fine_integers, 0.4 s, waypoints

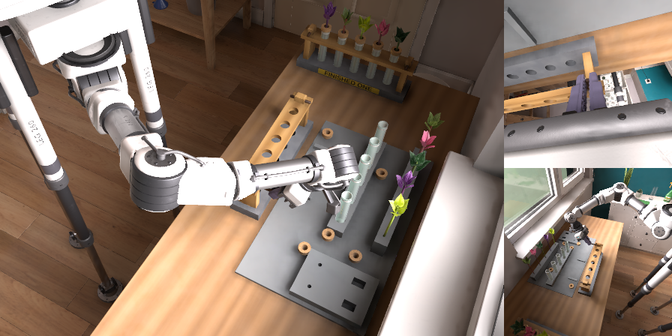R 593 222 900, -52 -26 -82, 44 -90 1, 7. Base. Camera 1083 -234 1880, -47 37 -80, 60 80 1
59342,22228,90023,27931,6402,-8846,652,0,0,0

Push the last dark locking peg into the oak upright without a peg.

58880,21949,90024,27952,6385,-8830,0,-16,0,0
